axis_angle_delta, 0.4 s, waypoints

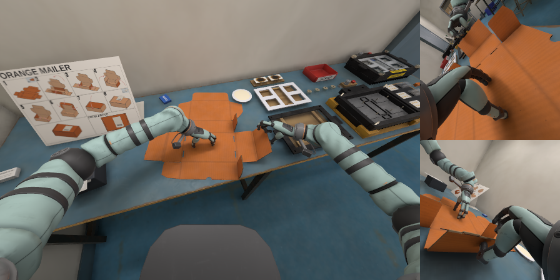R 504 -206 78, 8 63 -77, 50 64 58, 31, tips 12 9 91, 13 69 91, 5 37 63. L 499 28 13, 1 -1 -100, -18 98 -1, 69, tips 12 3 104, 18 -80 105, 4 -78 104. Base. Head 0 46. Camera 158 -1 553, 56 0 -83, 0 -100 0

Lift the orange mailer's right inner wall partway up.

right position: 0.1 -3.1 -5.7; rotation: -1.00 0.02 0.01 9.2; gripper: 3.1; thumb: 0.1 0.0 0.0; index: 0.0 0.0 0.0; middle: 0.0 0.0 -0.1
left position: -0.1 0.2 -1.4; rotation: 0.51 0.86 -0.07 0.6; gripper: 6.8; thumb: 0.1 -0.3 0.1; index: 0.0 0.1 0.0; middle: 0.0 -0.3 0.1
base: 0.0 0.0 0.0
